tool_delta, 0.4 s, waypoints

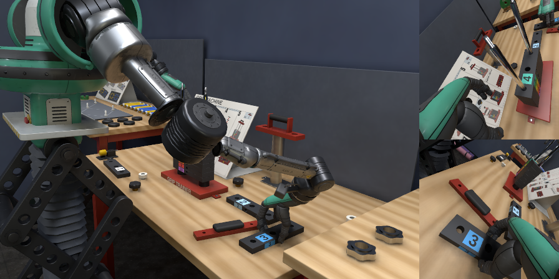R 175 469 830, -2 100 -1, -60 0 80, 43, tips 15 21 124, 23 79 125, 6 79 125, -10 41 58, -21 40 53. L -127 233 1345, 0 100 -1, -99 0 14, 65, tips 15 -7 125, 24 -87 125, 7 -86 126, -10 -40 66, -21 -39 60. Base. Camera 483, 0 25 97, 100 -2 0

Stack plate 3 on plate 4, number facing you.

R498504465501500500485t503534489i499481496m500482495r500501499l500500500 L500500500500499500501t500500500i500500500m500500500r500500499l499499499 B500500500
